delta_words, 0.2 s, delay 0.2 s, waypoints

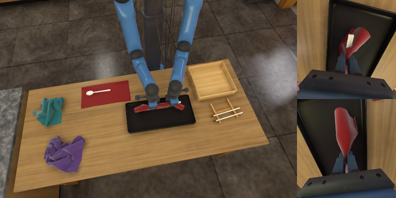R 3 1038 454, 0 100 0, -16 0 99, 13. L 131 1039 476, 0 100 1, 16 1 -99, 13. Base. Camera 1121, -2 90 44, 100 2 0

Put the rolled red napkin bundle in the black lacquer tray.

R right 0 tipaway 0 close 2 L up 1 tipaway 0 close 3 B500500500
